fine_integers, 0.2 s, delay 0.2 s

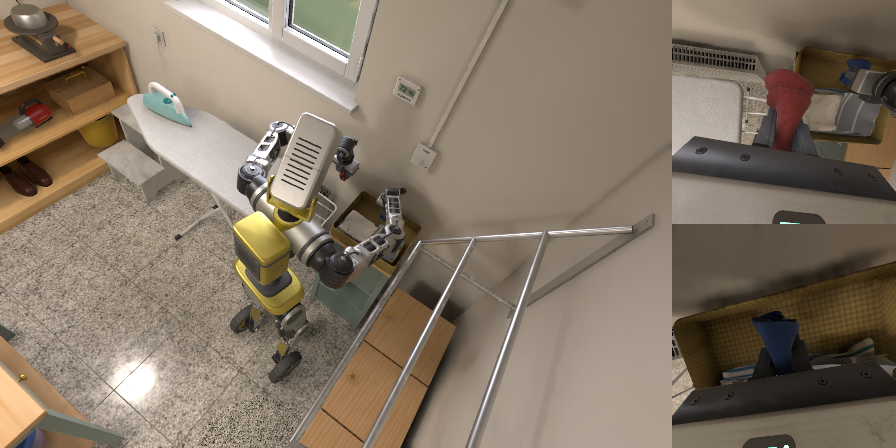R 631 -53 882, 32 7 -95, 21 -98 0, 18. L 475 134 1083, 31 4 -95, 12 -99 0, 20. Base. Camera -439 -486 2195, 50 32 -80, 72 -67 18
63147,-5269,88244,-30480,-3236,-5107,1828,47524,13393,108288,-30795,-1892,-4962,2010,0,0,0

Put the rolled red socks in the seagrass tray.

63315,-5893,86182,-30478,-3206,-5128,1633,47518,13390,108295,-30802,-1864,-4989,1860,0,-1,0
